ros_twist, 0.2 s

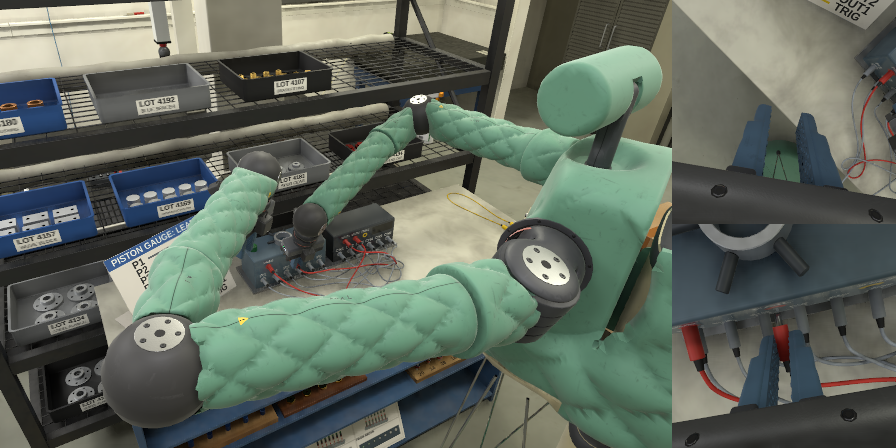R 719 54 86, 35 -15 -92, -38 -92 0, 11. L 654 306 310, 25 4 -97, 18 -98 0, 23. Camera -20 901 957, 49 -68 -55, -80 -60 3

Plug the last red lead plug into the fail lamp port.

right_twist: {linear: {x: 0.021, y: -0.009, z: -0.004}, angular: {x: 0.00, y: 0.00, z: 0.00}}
right_gripper: {position: 0.000}
left_twist: {linear: {x: 0.000, y: 0.000, z: 0.000}, angular: {x: 0.00, y: 0.00, z: 0.00}}
left_gripper: {position: 0.023}
